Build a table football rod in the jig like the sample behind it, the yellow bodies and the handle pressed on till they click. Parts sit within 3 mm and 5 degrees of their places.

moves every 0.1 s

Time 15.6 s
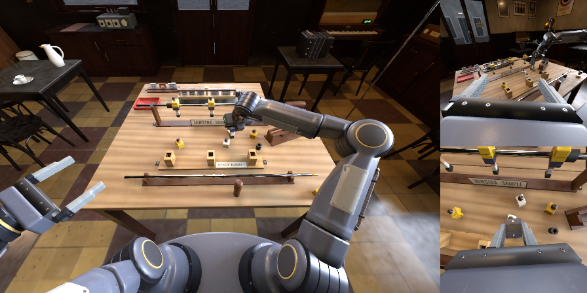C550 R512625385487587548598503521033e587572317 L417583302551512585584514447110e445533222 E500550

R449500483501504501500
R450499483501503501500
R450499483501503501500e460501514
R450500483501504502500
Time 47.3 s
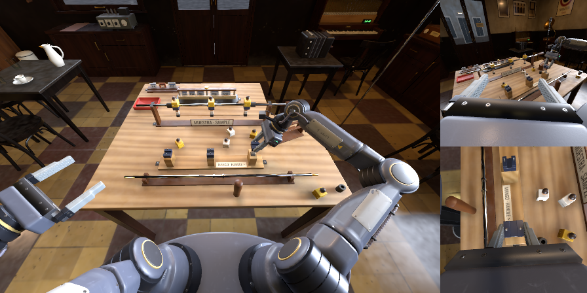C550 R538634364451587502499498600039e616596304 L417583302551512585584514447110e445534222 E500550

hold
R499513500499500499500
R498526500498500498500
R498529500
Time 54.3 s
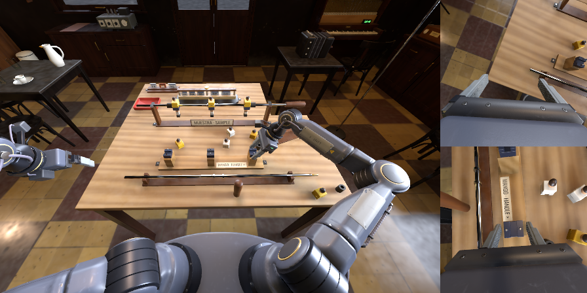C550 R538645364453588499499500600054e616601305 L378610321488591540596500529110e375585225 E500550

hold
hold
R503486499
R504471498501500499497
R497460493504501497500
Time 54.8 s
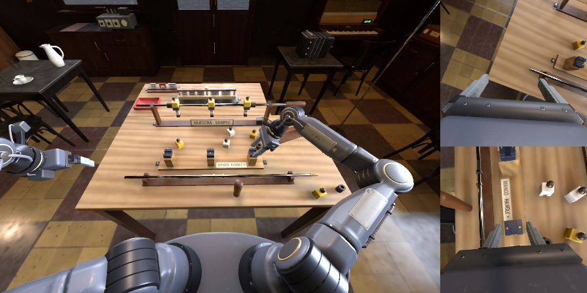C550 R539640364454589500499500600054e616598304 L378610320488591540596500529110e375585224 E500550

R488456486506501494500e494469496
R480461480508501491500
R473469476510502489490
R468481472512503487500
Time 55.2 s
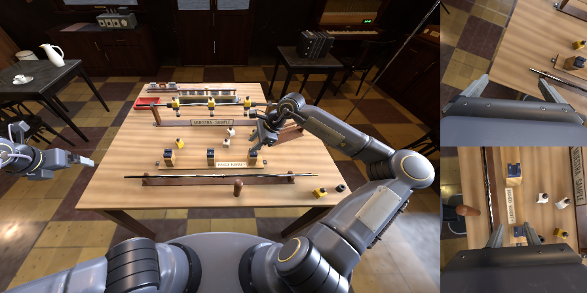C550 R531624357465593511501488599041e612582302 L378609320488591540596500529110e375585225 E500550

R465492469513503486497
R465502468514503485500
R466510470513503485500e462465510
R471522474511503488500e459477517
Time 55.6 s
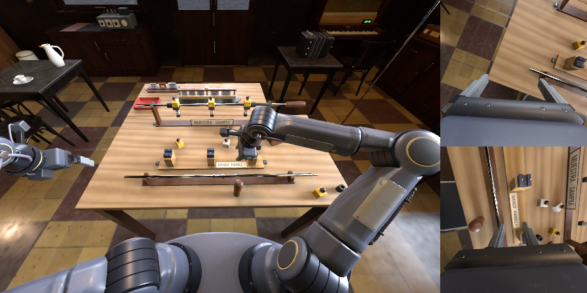C550 R516624345486594531500469595038e599565304 L378609321488591540596500529110e375585225 E500550

R476532478509502490500e461490523
R482541483507502492500e463501527
R487542489505501495497e467509527
R493535496503501498500e479512521
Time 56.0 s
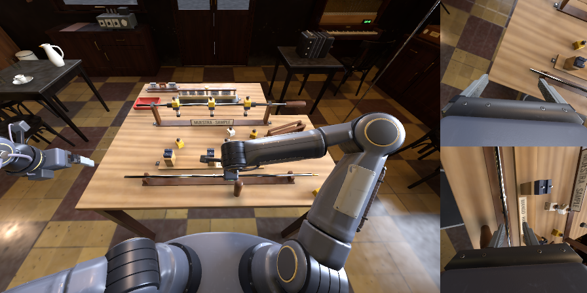C550 R508640338499591541498459591038e584564314 L378610321488591540596500529110e375585225 E500550

R498527499e489512514
R501514501500500500500e497508507
hold
hold
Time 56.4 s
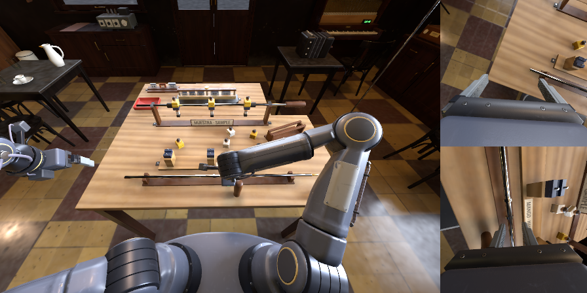C550 R507648338499591542498458591035e581568318 L378610321488591540596500529110e375585225 E500550

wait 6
R502500499
hold
hold
hold
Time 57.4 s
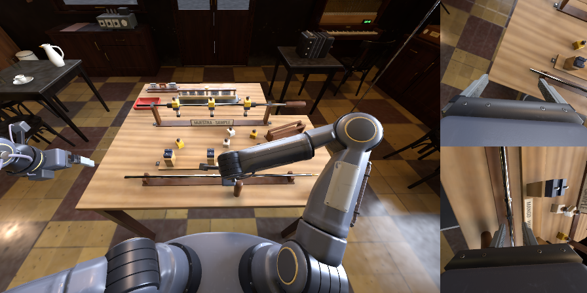C550 R507648338499591542498458591035e581568318 L378610321488591540596500529110e375585225 E500550

R502511501
R502521503501500500497
R502525504
R501520503
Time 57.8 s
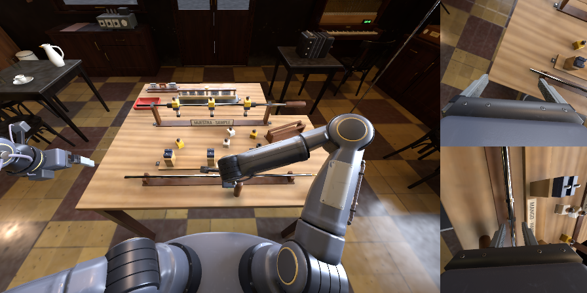C550 R508655339499591542498458591035e580572321 L378610321488591540596500529110e375585225 E500550

R501512501
hold
R501500499
R500500499500500500474
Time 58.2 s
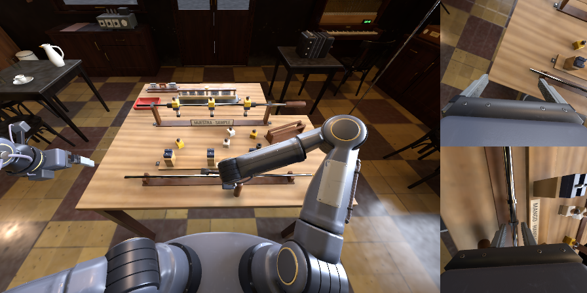C550 R508658340499590543498457590032e579573322 L378610321488591540596500529110e375585225 E500550

hold
R501499499
hold
hold
hold
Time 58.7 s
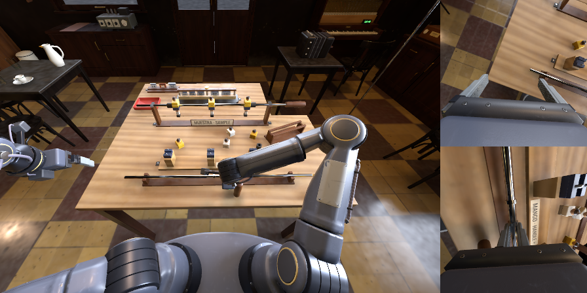C550 R508658340500590543498457590013e579573322 L378610320488591540596500529110e375585225 E500550

R501493499e503500498
R501485499
R500471500
R500459500
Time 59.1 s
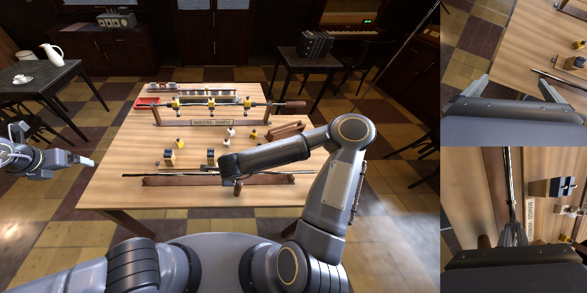C550 R508650340500591542498458591013e581570320 L378609320488591540596500529110e375585224 E500550

R499454503e508479483
R497456508e506485487
R493466520
R488477531
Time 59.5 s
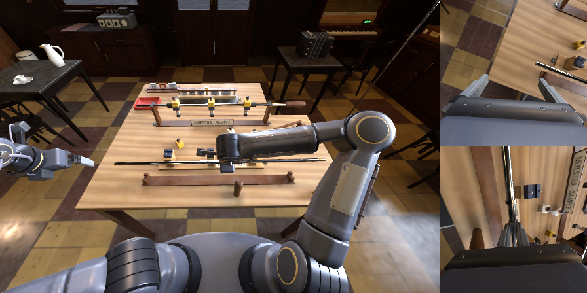C550 R505634346500591542498458591013e582564315 L378610321488591540596500529110e375585225 E500550

R485488538
R484496539
R487506534
R490512527e489518515
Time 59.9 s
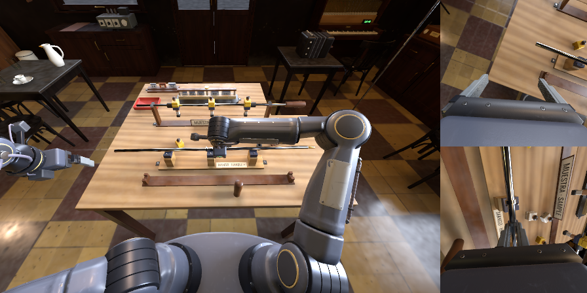C550 R499635361500591542498458591013e576568320 L378610320488591540596500529110e375585224 E500550

R494514515
R499512505
R500506499
hold
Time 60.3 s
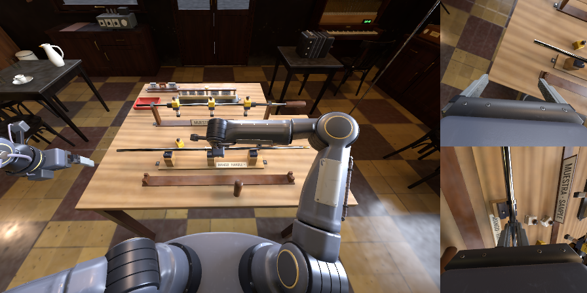C550 R498639364500591542498458591013e574572324 L378609320488591540596500529110e375585224 E500550

R501499499500500501500
hold
hold
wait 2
R501502499
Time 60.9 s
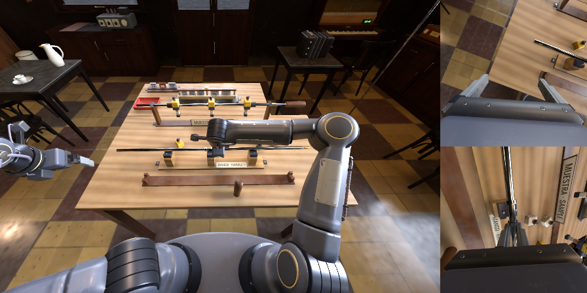C550 R498639364499591542498458591013e574572324 L378610320488591540596500529110e375585224 E500550

R501506500
R502508500500501500500
R502507499
R501506499
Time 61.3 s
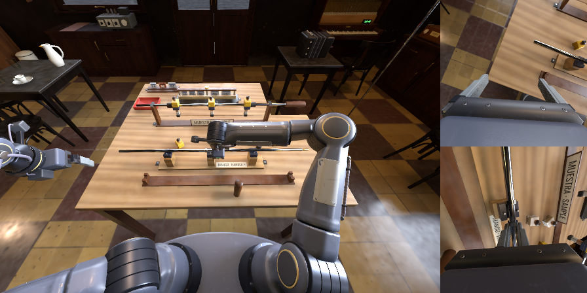C550 R498643365500591542499458591013e574573324 L378610320488591540596500529110e375585224 E500550

R501506499
hold
R501500499
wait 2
R501500499500500500521
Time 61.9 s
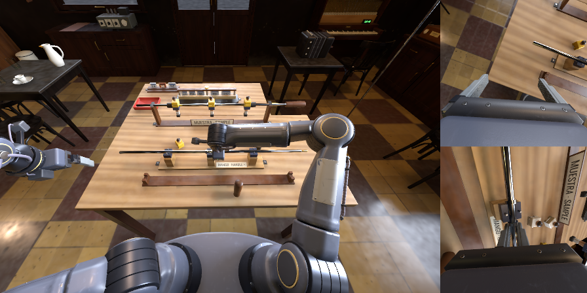C550 R498644365500591542499458591013e574574325 L378610320488591540596500529110e375585224 E500550

hold
hold
hold
hold
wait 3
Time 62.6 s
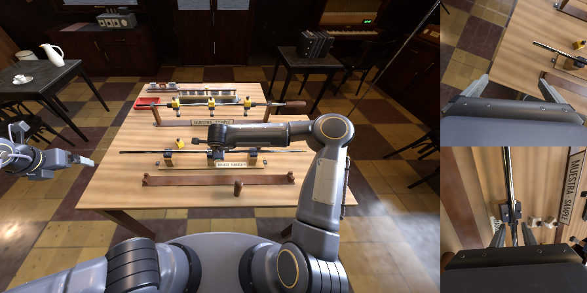C550 R498645365500591542499458591034e574574325 L378610320488591540596500529110e375585225 E500550

R501486493
R502472488500501501500
R508462494501509504500
R517462506502518507504e512485486
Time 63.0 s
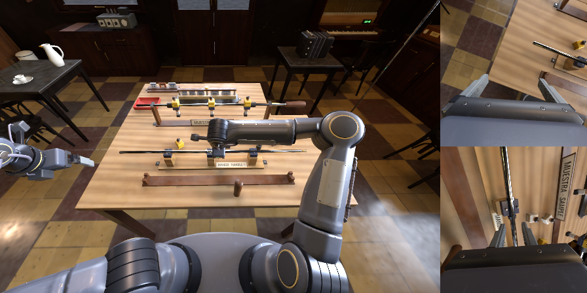C550 R500635362500590543504457590034e575569321 L378610320488591540596500529110e375585225 E500550

R524474517503524509500e514492489
R527489523503528511506e513498493
R529499527503530512500e512501496
R529501527504530512500e511502497
